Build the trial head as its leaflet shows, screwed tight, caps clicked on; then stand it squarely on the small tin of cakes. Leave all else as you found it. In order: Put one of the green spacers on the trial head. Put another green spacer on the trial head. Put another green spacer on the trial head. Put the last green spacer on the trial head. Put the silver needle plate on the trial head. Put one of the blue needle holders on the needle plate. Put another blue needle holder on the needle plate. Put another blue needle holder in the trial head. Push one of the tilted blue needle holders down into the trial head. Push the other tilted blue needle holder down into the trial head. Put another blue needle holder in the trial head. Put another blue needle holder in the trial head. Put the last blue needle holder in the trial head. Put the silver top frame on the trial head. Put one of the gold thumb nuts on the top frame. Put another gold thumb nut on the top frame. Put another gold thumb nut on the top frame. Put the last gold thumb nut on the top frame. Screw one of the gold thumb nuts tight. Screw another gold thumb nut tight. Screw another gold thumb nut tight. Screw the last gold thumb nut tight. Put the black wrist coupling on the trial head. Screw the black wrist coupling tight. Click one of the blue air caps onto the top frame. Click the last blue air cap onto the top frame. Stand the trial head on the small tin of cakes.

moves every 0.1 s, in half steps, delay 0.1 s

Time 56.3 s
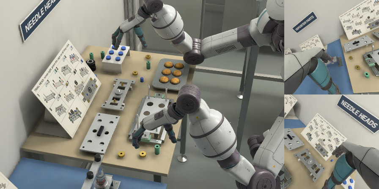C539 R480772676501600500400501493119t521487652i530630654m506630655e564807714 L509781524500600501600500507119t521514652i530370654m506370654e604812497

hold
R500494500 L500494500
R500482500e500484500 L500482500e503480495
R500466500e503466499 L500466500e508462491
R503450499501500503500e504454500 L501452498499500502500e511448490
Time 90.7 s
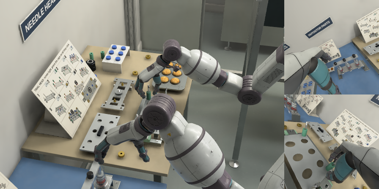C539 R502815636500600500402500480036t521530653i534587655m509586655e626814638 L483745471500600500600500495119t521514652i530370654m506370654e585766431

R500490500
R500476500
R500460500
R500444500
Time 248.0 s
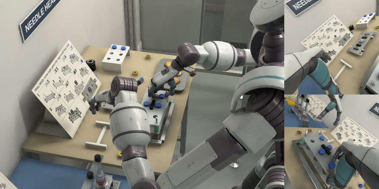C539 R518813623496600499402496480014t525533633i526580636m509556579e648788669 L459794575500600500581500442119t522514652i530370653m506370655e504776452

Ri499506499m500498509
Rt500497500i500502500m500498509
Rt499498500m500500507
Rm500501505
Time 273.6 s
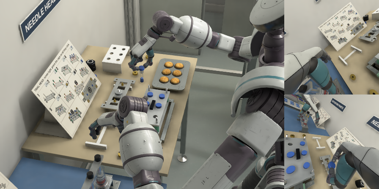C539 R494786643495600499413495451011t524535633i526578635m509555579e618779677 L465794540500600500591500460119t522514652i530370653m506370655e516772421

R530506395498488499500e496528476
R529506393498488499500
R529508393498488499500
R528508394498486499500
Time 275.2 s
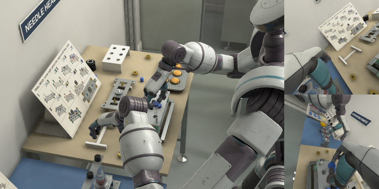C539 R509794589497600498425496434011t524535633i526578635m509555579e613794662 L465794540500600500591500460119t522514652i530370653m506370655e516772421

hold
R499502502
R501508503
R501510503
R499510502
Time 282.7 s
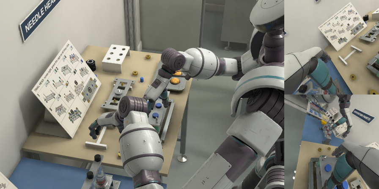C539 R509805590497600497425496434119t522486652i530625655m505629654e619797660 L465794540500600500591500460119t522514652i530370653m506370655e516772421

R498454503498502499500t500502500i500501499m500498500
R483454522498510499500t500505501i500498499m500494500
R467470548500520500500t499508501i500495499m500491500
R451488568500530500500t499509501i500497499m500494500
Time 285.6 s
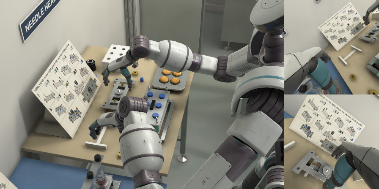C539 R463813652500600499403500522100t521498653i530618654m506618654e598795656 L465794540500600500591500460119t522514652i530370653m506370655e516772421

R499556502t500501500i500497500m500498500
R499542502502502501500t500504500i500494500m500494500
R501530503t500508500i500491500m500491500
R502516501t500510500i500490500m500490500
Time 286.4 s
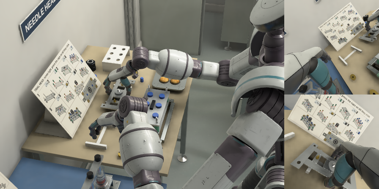C539 R463829652500600500403500523078t521508653i530606654m506606654e600798653 L465794540500600500591500460119t522514652i530370653m506370655e516772421

Rt501512500i500492500m500497500
Rt501513500i500491500
Rt501515500i500489500m500495500
Rm500494500
hold
R500496500m500495499
R500492500
R500488500
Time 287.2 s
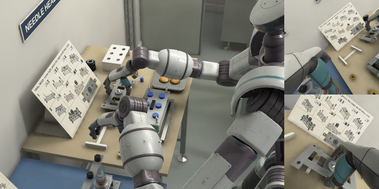C539 R463828652500600500403500523075t521509654i530604655m506605655e600798653 L465794540500600500591500460119t522514652i530370653m506370655e516772421

R500482500
R500476500
R500462500
R502448497
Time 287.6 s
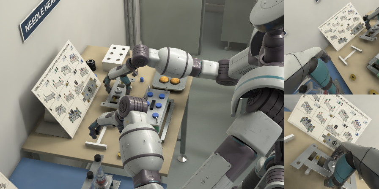C539 R463824652500600500403500523075t522509654i530604655m506605654e600798653 L465794540500600500591500460119t522514652i530370653m506370655e516772421

R513438484
R526432467
R538434448
R547440435
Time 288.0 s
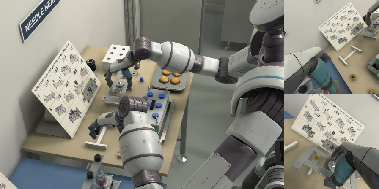C539 R466811648499600500403499523075t522509654i530604655m506605654e599796655 L465794540500600500591500460119t522514652i530370653m506370655e516772421

R551446428
R555452426
R555464422
R557476420
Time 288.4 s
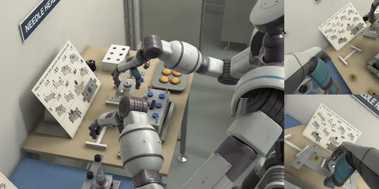C539 R478800632499600500403499523075t522509654i530604655m506605654e602797655 L465794540500600500591500460119t522514652i530370653m506370655e516772421

R555486422
R554492428
R541494443
R529498459
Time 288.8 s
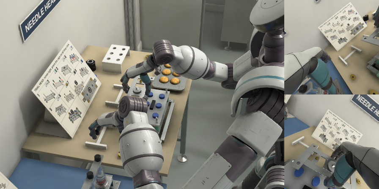C539 R490798616499600500403499523075t522509654i530604655m506605654e606801651 L465794540500600500591500460119t522514652i530370653m506370655e516772421

R514498478498500499500
hold
R501500498
hold
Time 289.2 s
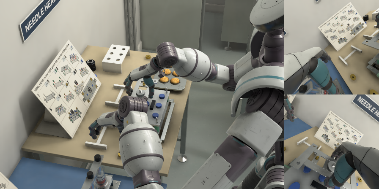C539 R492797612499600500403499523075t522509654i530604655m506605654e607803649 L465794540500600500591500460119t522514652i530370653m506370655e516772421

hold
hold
hold
R513498494
R527500491497500501500
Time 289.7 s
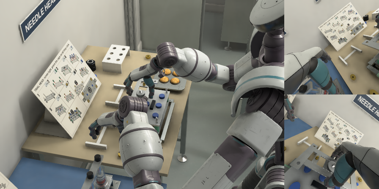C539 R493798612499600499403500523075t522509654i530604655m506605654e607803649 L465794540500600500591500460119t522514652i530370653m506370655e516772421

R541502488t500515499
R545502486497500501500
R542504487
R535504489497500501500
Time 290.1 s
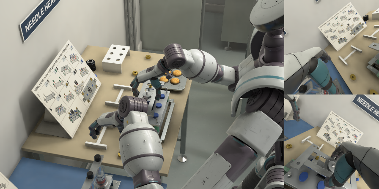C539 R501798609499600497403499523075t521509653i530604655m506605654e614805649 L465794540500600500591500460119t522514652i530370653m506370655e516772421

R528502490e530500505
R522500492e520498506
R511498498500500500500e509500504
Re502502501
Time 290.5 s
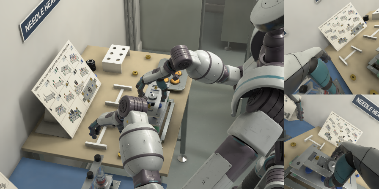C539 R507799608498600496403499523075t521509653i530604655m506605654e620805649 L465794540500600500591500460119t522514652i530370653m506370655e517771421

hold
hold
hold
R501500498
R498500499
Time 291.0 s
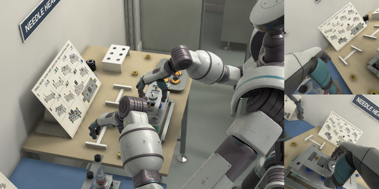C539 R507799608498600496403499523075t521509653i530604655m506605654e620805649 L465794540500600500591500460119t522514652i530370653m506370655e516772421

R498502499
R498502499
R498502499501502498500
R500504500
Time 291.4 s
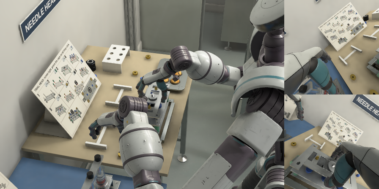C539 R507800608498600496403499523075t521509653i530604655m506605654e621805649 L465794540500600500591500460119t522514652i530370653m506370655e517772421

R500506500
R500508500
R500508500
R500508500
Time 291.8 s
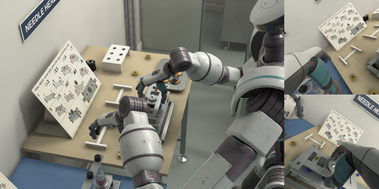C539 R506802607499600497403500524075t521509653i530604655m506605654e621806649 L465794540500600500591500460119t522514652i530370653m506370655e516772421

R500508500
R500508500
R500508500
R500508500
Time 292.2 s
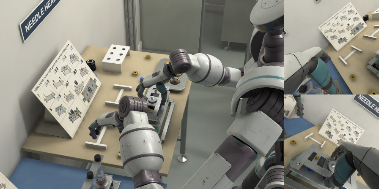C539 R506804607499600497403500524075t521509653i530604655m506605654e622806648 L465794540500600500591500460119t522514652i530370653m506370655e517772421

R500508500
R502508501
R502508501
R500498500
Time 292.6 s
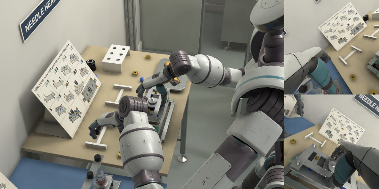C539 R506806607499600497403500524075t521509653i530604655m506605654e623806648 L465794540500600500591500460119t522514652i530370653m506370655e517772421

hold
hold
hold
hold
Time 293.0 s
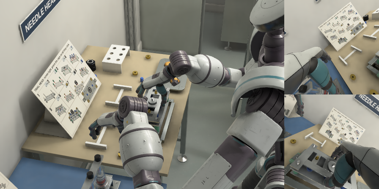C539 R506806607499600497403500524075t521509653i530604655m506605654e623806648 L465794540500600500591500460119t522514652i530370653m506370655e516772421

hold
R500500500t500510500i500493500m500497500
Rt500503500i500498500m500499500
Rt500499500i500501500m500501500
hold
Ri500501500m500501500
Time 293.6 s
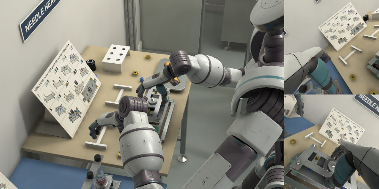C539 R506806607499600497403500524077t521507653i530605655m506605654e623806648 L465794540500600500591500460119t522514652i530370653m506370655e517772421

Rt500499500i500501500m500501500
Rt500497500i500503500m500503500
Rt500493500i500508500m500507500
Rt500491500i500511500m500510500
Ri500509500m500509500
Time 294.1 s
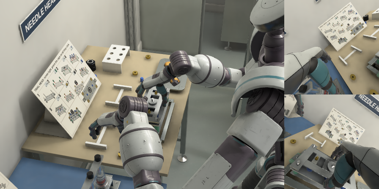C539 R507806607499600497403500524089t521502653i530611655m506611655e623806648 L465794540500600500591500460119t522514652i530370653m506370655e517772421

Rt500497500
hold
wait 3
R500498500
R500494500
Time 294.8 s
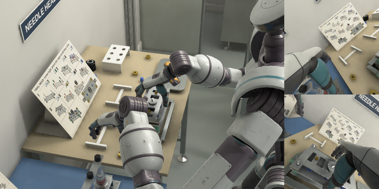C539 R507806607499600497403500524101t521497653i530618655m505618654e623806648 L465794540500600500591500460119t522514652i530370653m506370655e517772421

R500484500
R500478500
R500476500
R500480500
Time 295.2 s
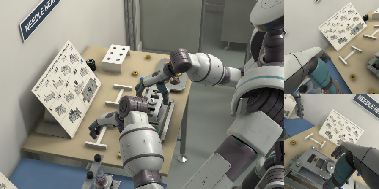C539 R507803607499600497403499524101t521497653i530618655m505618654e622806648 L465794540500600500591500460119t522514652i530370653m506370655e516772421

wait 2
R500500500
Ri500501500
Rt500497500i501504500m501502500
Rt500493500i502508500m502506500
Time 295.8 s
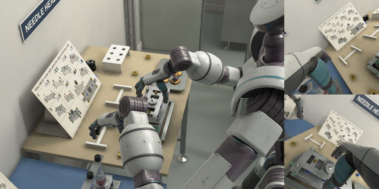C539 R507800607499600497403500524101t521497653i530618655m505618654e620805649 L465794540500600500591500460119t522514652i530370653m506370655e517772421

Rt501491499i503508499m503510500
Rt501493499i502505499m503510500
Ri501503499
hold
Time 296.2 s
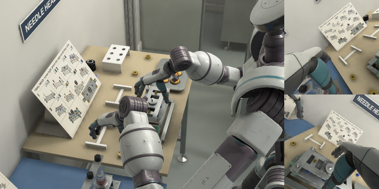C539 R507800607499600497403500524117t521489653i533626655m508626655e620805649 L465794540500600500591500460119t522514652i530370653m506370655e517772421

hold
Ri501502499
Rt500503501i501499500
R499488497500498500500t500508502i500496501m500496500 L498488492
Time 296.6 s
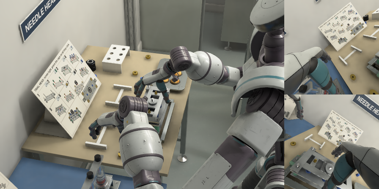C539 R507800607499600497403500524119t522487652i533629654m509630655e620805649 L465794540500600500591500460119t522514652i530370653m506370655e517772421

R498470492t500511501i500495500m500493500 L495470478
R492464464500490500500t499512500i500495499m500490500 L490450460
R484478425500480500500t499510499i501496498m500489500 L487436446
R479488400503474499500t500509500m500489500 L487426439500498500500
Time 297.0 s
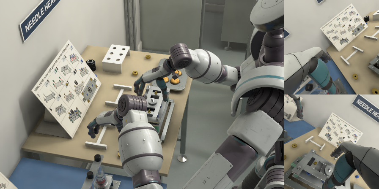C539 R506796604499600497402499521102t522498654i533618657m509623655e615805648 L464788536500600500591500460119t522514652i530370653m506370655e516768418

R477494392503472499500t500509500i500496499m500489500 L487424439
R478502393500470500500t500510500i500494500m500490500 L489436450
R479512396500472500500t500511500i500491500m500489500 L492454464
R480524399500472500500t500510500i500490500m500489500 L496472481
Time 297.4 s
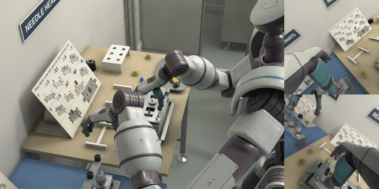C539 R502794582500600498400500500080t521510653i534612655m509609655e601807640 L461773523500600500592500460119t522514652i530370653m506370655e517758408

R480534399500472500500t500510500i500489500m500489500 L497486493
R479542403500474500500t500508500i500489500m500489500 L498498499
R480542409500476500500t500506500i500489500m500495500
R486542434499482502500t500501500i500495500m500495500 L500500500
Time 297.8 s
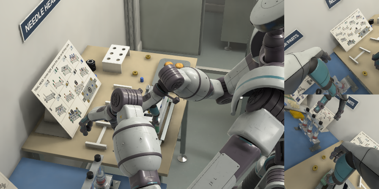C539 R497801560500600500402500480055t521522653i534599655m509595655e593809631 L461769521500600500592500460119t522514652i530370653m506370655e517755407

R495544468499490502500t500502500i500495500
R500534493i500498500
R501516503t500507499i500496499m500496499
Rt500499500i500499500m500499500
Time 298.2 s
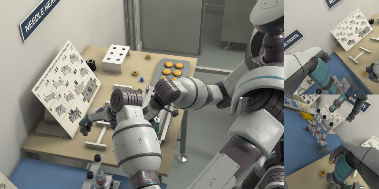C539 R496810551500600500404500471046t521525653i534591655m509590655e593811627 L461769521500600500592500460119t522514652i530370653m506370655e517755407

Rt500499500m500501500
hold
Rm500501500
hold
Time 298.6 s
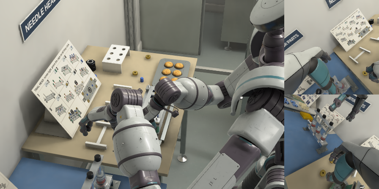C539 R496810551500600500404500471044t521526653i534591655m509590654e594811627 L461769521500600500592500460119t522514652i530370653m506370655e517755407

hold
R500516500
R500536500
R500554500
R500560500
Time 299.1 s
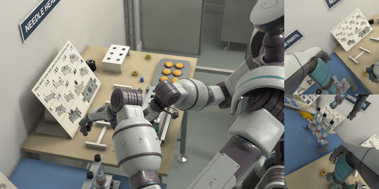C539 R496814551500600500404500471044t521526653i534591655m509590654e596811628 L461769521500600500592500460119t522514652i530370653m506370655e517755407

R500562500
R500558500
R500544500
R502532501
